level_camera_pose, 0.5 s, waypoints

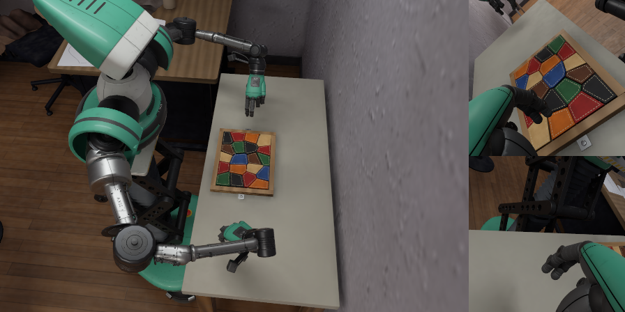R 0 1094 472, 0 100 0, -68 0 74, 70, tips 15 4 124, 24 89 125, 7 89 126, -10 41 66, -21 39 60. L 67 1069 1071, 0 100 1, 12 -1 99, 70, tips 14 -4 124, 24 -89 126, 6 -89 126, -10 -41 65, -21 -39 60. Base. Camera 1196, 0 79 61, 100 0 0
R500773368500600500432500574070t500500500i500500500m500500500r500500500l500500500 L517767518500600501512499599070t500500500i500500500m500500500r500500500l500500500 B500500500

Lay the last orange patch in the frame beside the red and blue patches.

L515764532500600500512500599070
